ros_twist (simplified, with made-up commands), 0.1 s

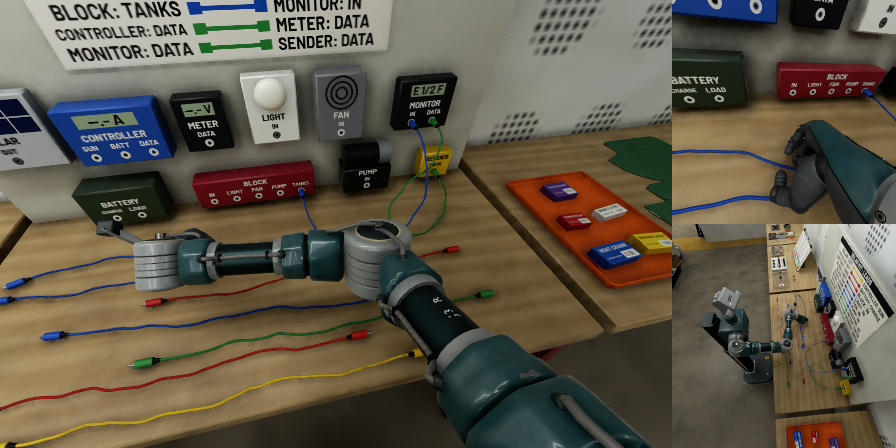R 589 228 10, 23 44 -87, 87 -49 -1, 14, tips 17 26 106, 17 67 107, 6 43 74, -10 40 66, -21 39 60. Base. Head -12 45. Camera 134 -17 522, 69 -15 -71, -21 -98 0

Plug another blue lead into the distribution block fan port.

twist: {linear: {x: 0.000, y: 0.000, z: -0.022}, angular: {x: 0.00, y: 0.00, z: 0.00}}
gripper: {position: 0.014}
thumb: {thumb_x: 0.000, thumb_y: 0.000, thumb_z: 0.000}
index: {index_x: 0.000, index_y: 0.000, index_z: 0.000}
middle: {middle_x: 0.000, middle_y: 0.000, middle_z: 0.000}
ring: {ring_x: 0.000, ring_y: 0.000, ring_z: 0.000}
little: {little_x: 0.000, little_y: 0.000, little_z: 0.000}
cmd_vel: {linear: {x: 0.000, y: 0.000}, angular: {z: 0.00}}
head: {pan: 0.00, tilt: 0.00}
